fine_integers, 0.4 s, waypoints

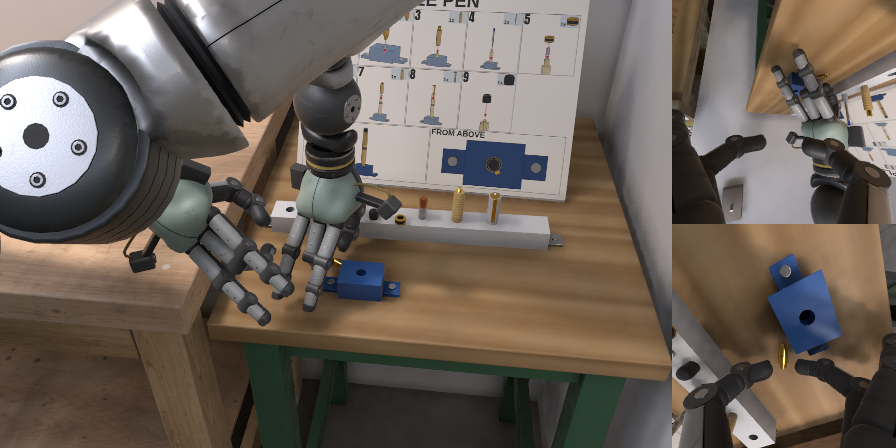R 390 -403 835, 0 0 -100, -83 56 0, 22, tips 0 -21 129, 23 103 129, 0 19 131, -23 103 129. L 295 -329 954, 15 -81 -57, 99 12 8, 36, tips 0 28 129, 23 -103 129, 0 -26 130, -23 -103 129. Base. Camera -276 -383 1405, 79 -3 -61, -6 -100 -4
38968,-40329,83548,14748,-27734,17,2208,0,-2097,12914,2303,10252,12894,0,1881,13076,-2303,10253,12893,29528,-32913,95379,15415,16726,-7134,3580,0,2758,12893,2303,-10315,12856,0,-2592,13046,-2303,-10315,12856,0,0,0

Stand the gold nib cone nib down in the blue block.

38988,-40340,82585,14839,-27679,-12,2226,0,-2095,12945,2303,10260,12885,0,1892,13068,-2303,10260,12885,29501,-32916,95389,15417,16720,-7132,3575,0,2704,12911,2303,-10334,12930,0,-2613,13048,-2303,-10334,12930,-3,-3,3
